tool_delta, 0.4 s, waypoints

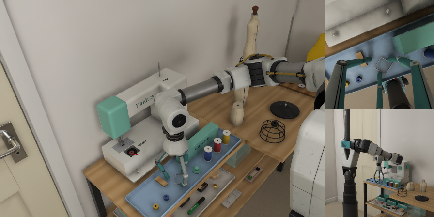R 2 834 702, 0 100 0, 100 0 -10, 57, tips 0 -35 200, 30 18 200, -30 17 199. Base. Camera 1592, -4 59 80, 100 6 0

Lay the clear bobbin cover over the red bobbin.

R500498501500500500482t500511500i490495500m509495500 B500500500
